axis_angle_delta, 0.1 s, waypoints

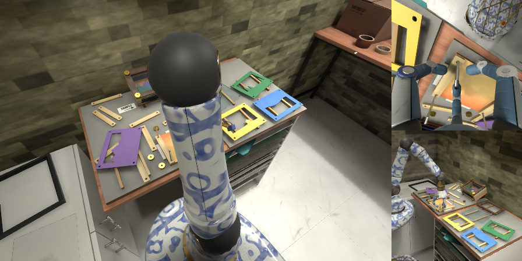R 339 -230 55, 2 -5 -100, 15 99 -5, 39, tips 0 -28 133, 24 14 133, -24 14 133. Base. Camera 1 103 663, 50 -40 -77, -63 -78 0

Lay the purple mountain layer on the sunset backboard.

position: -0.2 0.1 6.8; rotation: 0.49 0.62 -0.62 0.8; gripper: 4.0; thumb: 0.0 0.0 -0.1; index: 0.1 0.1 0.0; middle: -0.1 0.1 0.0
